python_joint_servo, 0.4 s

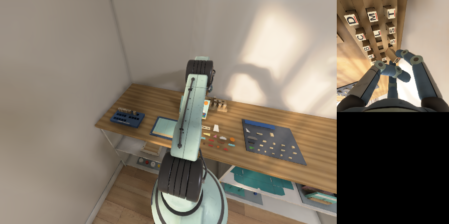R joints 90 60 58 -16 43 44, -73 -751 124, -27 -34 -90, -49 -76 43, 26, tips 0 28 102, 15 8 150, -16 8 151. Torso joints 314. Base. Head -73 46. Camera -8 133 728, 20 -67 -72, -96 -28 0
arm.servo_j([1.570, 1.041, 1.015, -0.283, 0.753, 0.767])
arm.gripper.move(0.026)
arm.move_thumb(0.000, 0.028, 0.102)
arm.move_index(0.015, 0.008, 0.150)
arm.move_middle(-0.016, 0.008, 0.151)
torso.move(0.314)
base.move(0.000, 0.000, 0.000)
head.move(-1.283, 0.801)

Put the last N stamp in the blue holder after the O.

arm.servo_j([1.469, 0.983, 1.069, -0.020, 0.794, 0.192])
arm.gripper.move(0.011)
arm.move_index(0.010, 0.007, 0.149)
arm.move_middle(-0.011, 0.008, 0.149)
head.move(-1.281, 0.800)
